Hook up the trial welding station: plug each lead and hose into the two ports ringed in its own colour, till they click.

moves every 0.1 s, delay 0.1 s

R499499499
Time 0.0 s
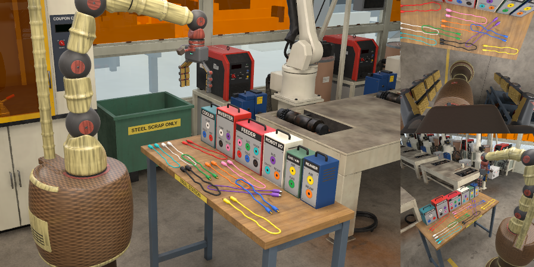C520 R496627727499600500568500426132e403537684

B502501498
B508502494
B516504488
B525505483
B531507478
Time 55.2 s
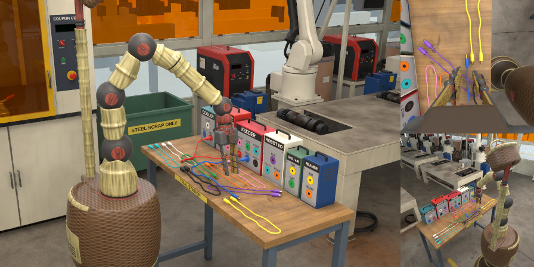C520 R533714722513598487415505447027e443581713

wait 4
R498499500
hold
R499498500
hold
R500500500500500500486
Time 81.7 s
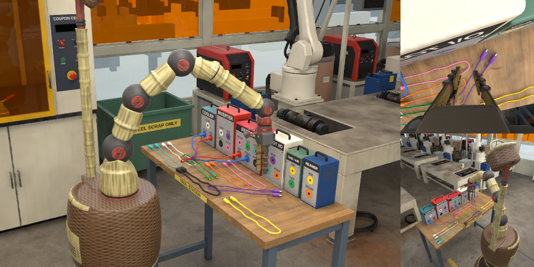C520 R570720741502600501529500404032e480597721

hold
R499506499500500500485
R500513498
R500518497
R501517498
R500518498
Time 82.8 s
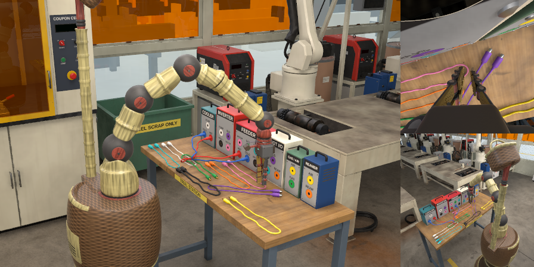C520 R571735740502600500529499404017e486603722

R498511500
hold
R499503500500500500483
hold
hold
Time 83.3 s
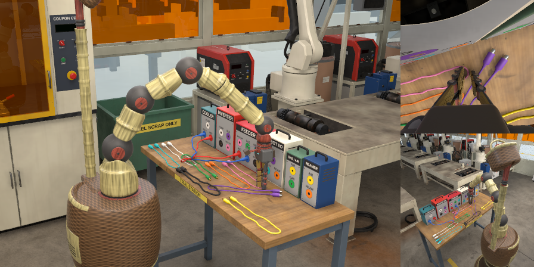C520 R571739740502600500529500404017e488606722

R499503499500500499500
R499503499
hold
hold
hold
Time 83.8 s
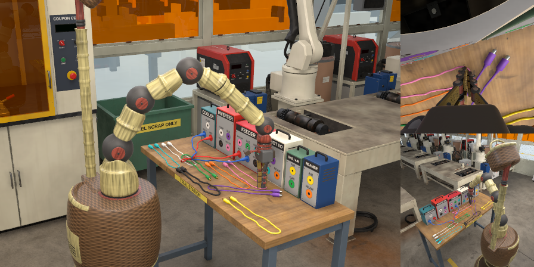C520 R571740740502600501529500404000e488606722

hold
hold
hold
hold
hold
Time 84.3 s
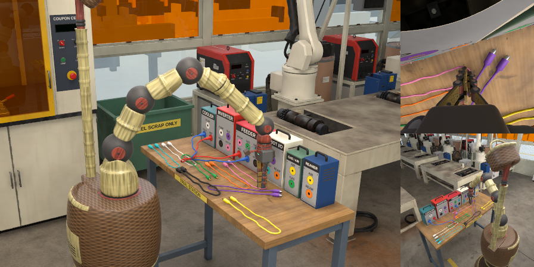C520 R571740740502600501529500404000e488606722

hold
R498501498500500500522
hold
hold
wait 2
R498502500
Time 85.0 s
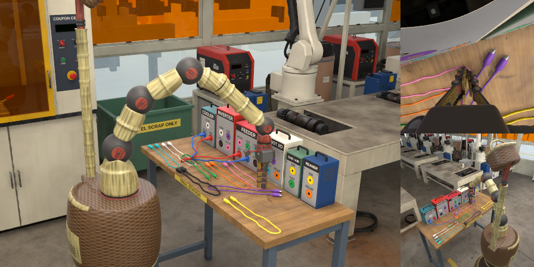C520 R571739740502600501529500404007e488606722

hold
hold
hold
hold
R497483500499503500500
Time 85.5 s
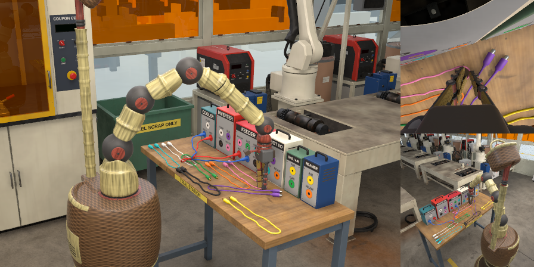C520 R571739740502600501529500404020e488606722

R496466500500507500500
R495462501500512499503
R492473501500516500500
R492484502500519500500
R493489502500520500505
